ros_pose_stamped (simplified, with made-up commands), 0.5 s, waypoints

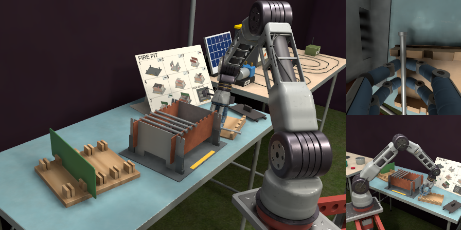R 242 -524 34, 26 22 -94, -72 -61 -34, 4, tips 18 -10 147, 18 11 146, -18 10 147, -18 -10 147. Base. Camera 972 585 681, -39 -82 -42, -91 41 6
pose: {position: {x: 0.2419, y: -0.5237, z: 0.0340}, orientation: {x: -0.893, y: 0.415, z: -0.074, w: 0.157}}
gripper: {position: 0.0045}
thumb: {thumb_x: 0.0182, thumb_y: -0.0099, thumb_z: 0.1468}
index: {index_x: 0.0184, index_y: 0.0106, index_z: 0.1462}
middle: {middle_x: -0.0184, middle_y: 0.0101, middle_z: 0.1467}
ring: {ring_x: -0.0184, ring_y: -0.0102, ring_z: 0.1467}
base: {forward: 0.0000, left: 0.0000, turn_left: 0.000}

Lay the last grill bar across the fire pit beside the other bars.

pose: {position: {x: 0.2429, y: -0.5239, z: 0.0804}, orientation: {x: -0.893, y: 0.415, z: -0.073, w: 0.157}}
gripper: {position: 0.0000}
thumb: {thumb_x: 0.0182, thumb_y: -0.0014, thumb_z: 0.1431}
index: {index_x: 0.0184, index_y: -0.0017, index_z: 0.1410}
middle: {middle_x: -0.0184, middle_y: -0.0040, middle_z: 0.1403}
ring: {ring_x: -0.0184, ring_y: 0.0035, ring_z: 0.1410}
base: {forward: 0.0001, left: -0.0001, turn_left: 0.000}
